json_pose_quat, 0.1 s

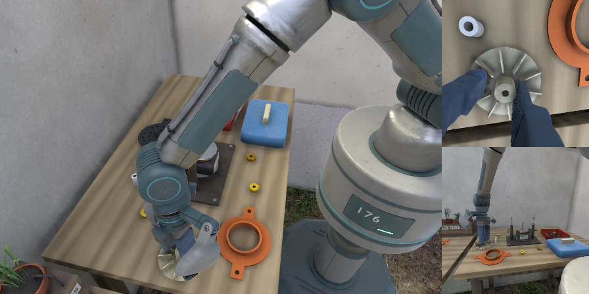R 506 -337 30, 1 9 -100, 7 99 10, 38. Base. Camera 711 -124 620, -61 -38 -69, -52 85 0
{"arm": {"position": [0.506, -0.337, 0.030], "rotation": [0.001, 0.036, 0.998, 0.048], "gripper": 0.038}, "base": [0.000, 0.000, 0.000]}

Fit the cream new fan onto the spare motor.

{"arm": {"position": [0.506, -0.337, 0.029], "gripper": 0.000}}
